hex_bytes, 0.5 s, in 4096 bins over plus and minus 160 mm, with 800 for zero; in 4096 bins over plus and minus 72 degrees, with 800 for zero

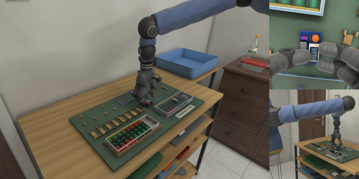R 59 476 720, 1 100 0, -70 1 -72, 10, tips 0 -17 159, 15 16 160, -15 16 160. Base. Camera 520, 0 50 87, 100 -1 0

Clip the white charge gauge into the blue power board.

7DF7FF8807EC7FB802FFF800800800800800800800800800800800800
